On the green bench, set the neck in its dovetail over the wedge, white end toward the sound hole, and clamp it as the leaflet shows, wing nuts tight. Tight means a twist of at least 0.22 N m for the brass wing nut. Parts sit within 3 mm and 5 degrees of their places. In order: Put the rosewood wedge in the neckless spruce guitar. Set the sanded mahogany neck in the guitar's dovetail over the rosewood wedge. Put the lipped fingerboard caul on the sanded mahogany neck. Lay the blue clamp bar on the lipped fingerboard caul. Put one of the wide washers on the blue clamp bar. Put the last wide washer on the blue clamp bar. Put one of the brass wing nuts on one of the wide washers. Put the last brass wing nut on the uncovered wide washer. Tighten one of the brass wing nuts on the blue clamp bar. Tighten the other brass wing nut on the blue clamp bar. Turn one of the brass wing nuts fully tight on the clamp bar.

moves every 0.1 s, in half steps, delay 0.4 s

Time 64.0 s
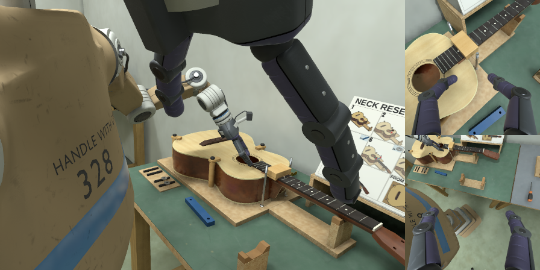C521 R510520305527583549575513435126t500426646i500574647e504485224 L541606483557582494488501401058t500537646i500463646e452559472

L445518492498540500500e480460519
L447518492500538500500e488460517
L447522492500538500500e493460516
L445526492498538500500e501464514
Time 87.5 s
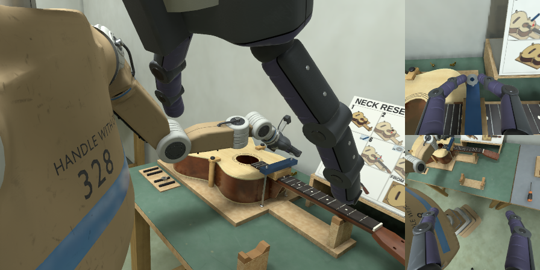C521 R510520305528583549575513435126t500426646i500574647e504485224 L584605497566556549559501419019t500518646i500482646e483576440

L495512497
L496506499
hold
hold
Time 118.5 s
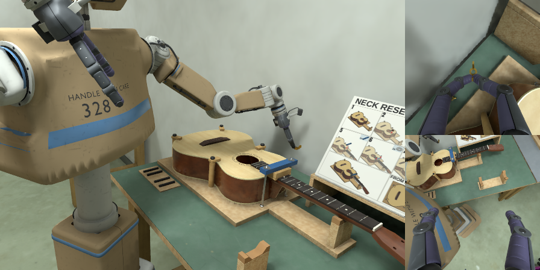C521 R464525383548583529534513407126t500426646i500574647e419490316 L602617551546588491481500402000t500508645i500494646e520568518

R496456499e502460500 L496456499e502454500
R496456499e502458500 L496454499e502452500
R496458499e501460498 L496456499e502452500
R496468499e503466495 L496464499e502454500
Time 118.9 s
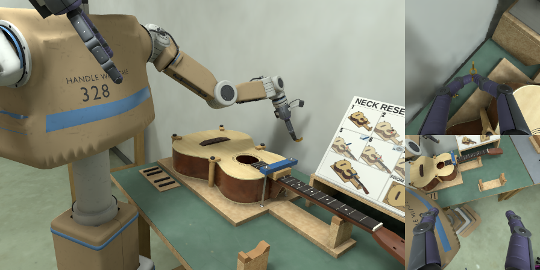C521 R464516383548583529534513407126t500426646i500574647e419482316 L602608551546588491481499402000t500508645i500494646e520559518

R496478499e503478495 L498476499e502466500
Re501492498
hold
hold
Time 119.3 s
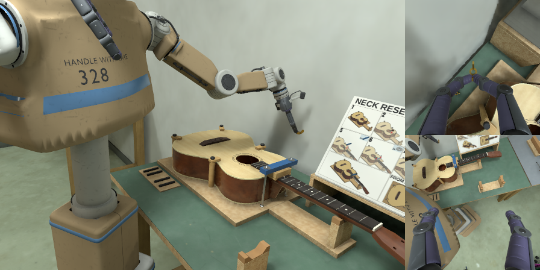C521 R464508383548583529534513407126t500426646i500574647e419473315 L602600551546588491481499402000t500508645i500494646e520549517

hold
R496498501 L477496472502500500500
L458496442
L442496417
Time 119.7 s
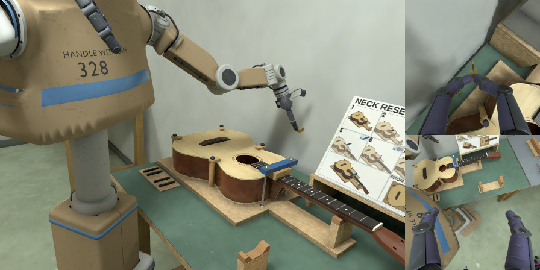C521 R464507383548583529534513407126t500426646i500574647e419472315 L602599551546588491481499402000t500508645i500494646e520548517

L435496406
L432498401500500500500
L434498400
L432498401500500500500
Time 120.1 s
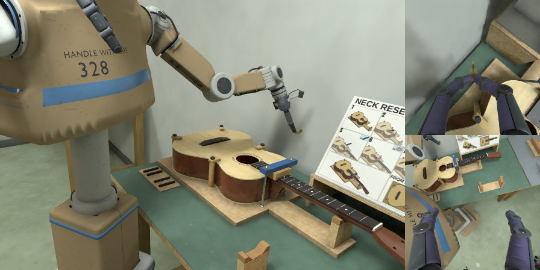C521 R464507383548583529534513407126t500426646i500574647e419472315 L596599541546588492481501402000t500508645i500494646e514557509

L433498405500500498500
L432498401
L434498400500502500500
L434498402
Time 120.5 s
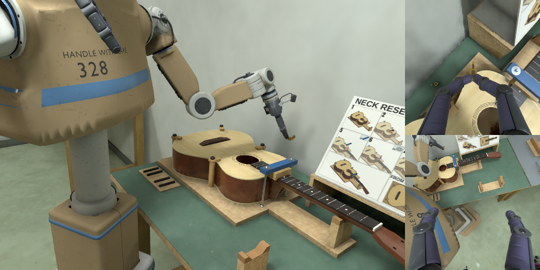C521 R464507383548583529534513407126t500426646i500574647e420472315 L583599521547588493482502402000t500508645i500494646e498569503

L432498403
L432498403
L437500412498500499500
L450506434
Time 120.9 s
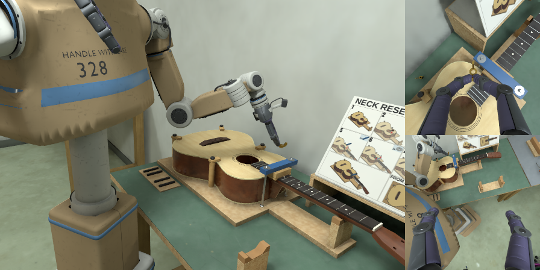C521 R464507383548583529534513407126t500426646i500574647e420472315 L569599501548588494482503402000t500508645i500494646e484575510

L468510458498502500500
L485512479
L492512492
L496508499
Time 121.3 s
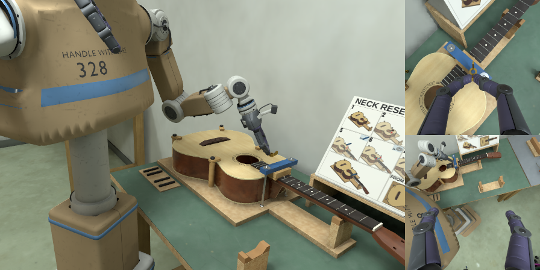C521 R464507383548583529534513407126t500426646i500574647e420472315 L557600483549587495482504402000t500508645i500494646e483574524

hold
hold
hold
hold
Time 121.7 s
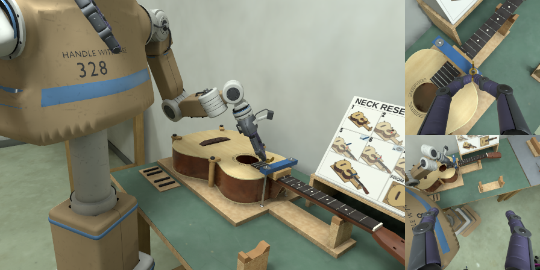C521 R464507383548583529534513407126t500426646i500574647e420472315 L556603480548587494481503402000t500508645i500494646e481574523

hold
hold
L499498502
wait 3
L500500502496504501500
L501504506495510503500
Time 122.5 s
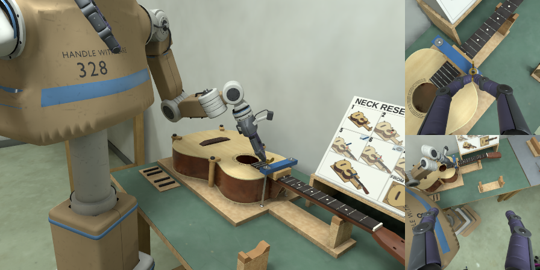C521 R464507383548583529534513407126t500426646i500574647e420472315 L556603481548587493481503402000t500508645i500494646e481575522

L499508506
hold
L499502502
hold
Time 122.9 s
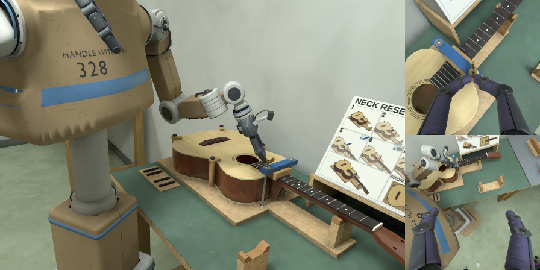C521 R464507383548583529534513407126t500426646i500574647e420472315 L556603481547588490478500402000t500508645i500494646e477577517

hold
hold
hold
L496500501
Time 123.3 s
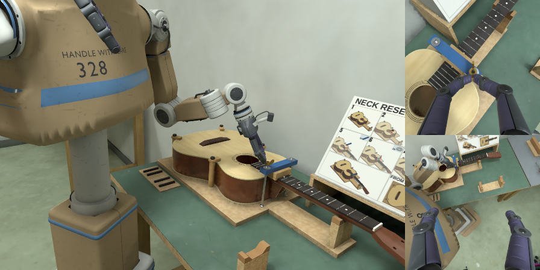C521 R464507383548583529534513407126t500426646i500574647e420472315 L556605481546588489477500403000t500508645i500494646e476577515

L496502501498500500500
L497502503
L499500502
L498502500
L498502500
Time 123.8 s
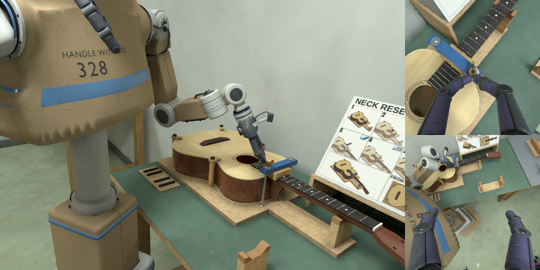C521 R464507383548583529534513407126t500426646i500574647e420472315 L556605481546588489477500403000t500508645i500494646e475577514

L499502502
L499502502
hold
hold
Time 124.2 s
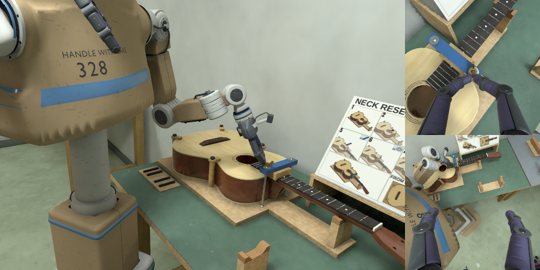C521 R464507383548583529534513407126t500426646i500574647e420472315 L556606481546588489477499403000t500508645i500494646e474578513

hold
Lt500493497i500510496
Lt500499500i500501500
Lt500502500i500498500
Lt500504500i500496500
Lt500508500i500491500
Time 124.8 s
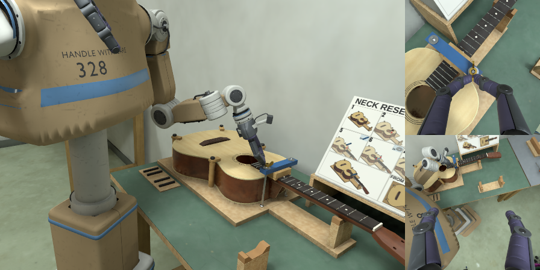C521 R464507383548583529534513407126t500426646i500574647e420472315 L556606481546588489477500403000t500509646i500493646e474578512

Lt500509500i500490500
L499498502t500505500i500493500
hold
L499494502
L498488500
L498478500
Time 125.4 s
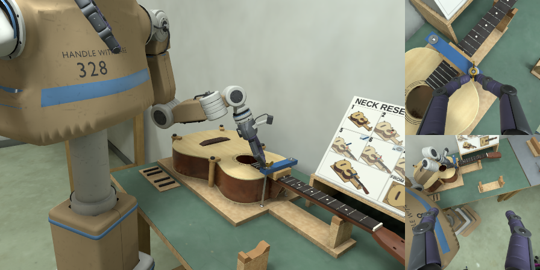C521 R464507383548583529534513407126t500426646i500574647e420472315 L556607481546588489477500403016t500517646i500485646e474578512

L500462502
L499458502
L499462502
L498470500
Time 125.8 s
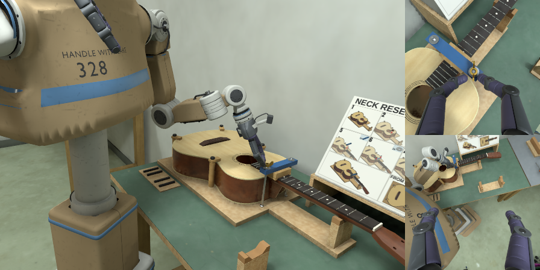C521 R464507383548583529534513407126t500426646i500574647e420472315 L556605481546588489477500403018t500518646i500483646e475577514

L498476500
L498484500
hold
hold
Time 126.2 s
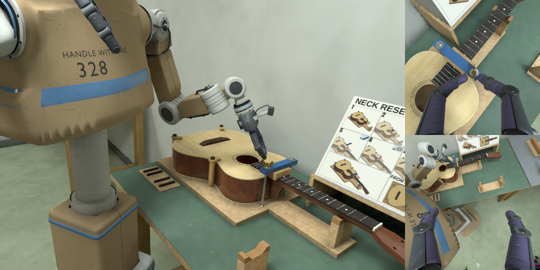C521 R464507383548583529534513407126t500426646i500574647e420472315 L556598481546588489477500403018t500518646i500483646e481575520

L497498503
hold
L503496514500494500500t500501500i500499500
L512492536500482500500
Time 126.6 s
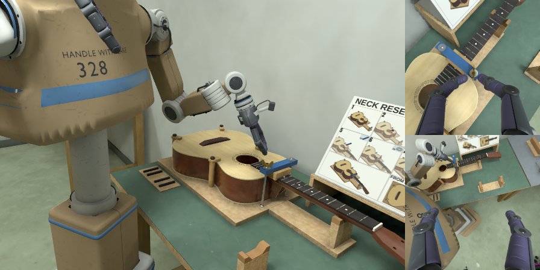C521 R464507383548583529534513407126t500426646i500574647e420472315 L556596481546588489477500403018t500518646i500483646e482574520

L519490557500472500500
L522490569500466500500
L523488573500464500500
L525488572500462500500
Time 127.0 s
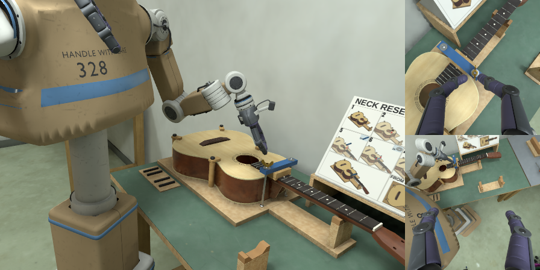C521 R464507383548583529534513407126t500426646i500574647e420472315 L557595484547588491482500402019t500518646i500483646e483574522

L525488574500460500500
L525488574502460500500
L525486574502462500500
L525486572500462500500
